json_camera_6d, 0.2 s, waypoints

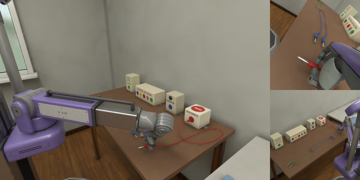R 67 287 751, -3 95 32, -26 -32 91, 0, tips 17 36 104, 19 58 104, 7 31 72, -8 28 66, -17 31 57. Base. Camera 549, -5 -94 -34
{"arm": {"position": [0.067, 0.287, 0.751], "rotation": [-0.964, 0.061, -0.259, -0.264, -0.316, 0.911], "gripper": 0.000, "thumb": [0.017, 0.036, 0.104], "index": [0.019, 0.058, 0.104], "middle": [0.007, 0.031, 0.072], "ring": [-0.008, 0.028, 0.066], "little": [-0.017, 0.031, 0.057]}, "base": [0.000, 0.000, 0.000]}

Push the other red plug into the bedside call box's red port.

{"arm": {"position": [0.067, 0.285, 0.751], "rotation": [-0.967, 0.084, -0.242, -0.256, -0.314, 0.914], "gripper": 0.000, "thumb": [0.019, 0.053, 0.093], "index": [0.022, 0.042, 0.093], "middle": [0.007, 0.032, 0.070], "ring": [-0.008, 0.028, 0.064], "little": [-0.017, 0.031, 0.057]}, "base": [0.000, 0.000, 0.000]}
